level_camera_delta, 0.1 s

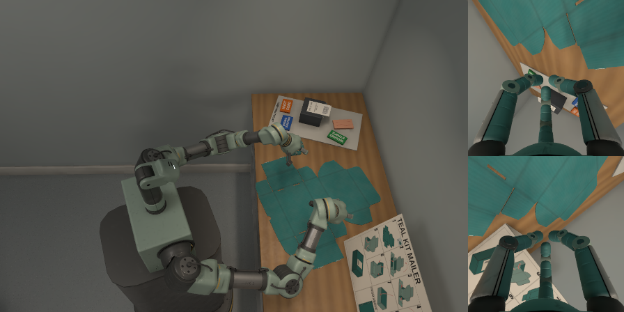R 437 1360 663, 52 79 33, 67 -61 43, 12, tips 0 -14 146, 12 7 146, -12 7 146. L 302 1350 964, 58 79 22, -74 62 -28, 12, tips 0 14 146, 12 -7 147, -12 -7 147. Base. Camera 2356, 0 82 57, 100 0 0

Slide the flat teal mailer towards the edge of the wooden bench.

R523532504500500500499i500500500m500500500 L502535512500500500501t500501500i500501500m500501500 B500500500
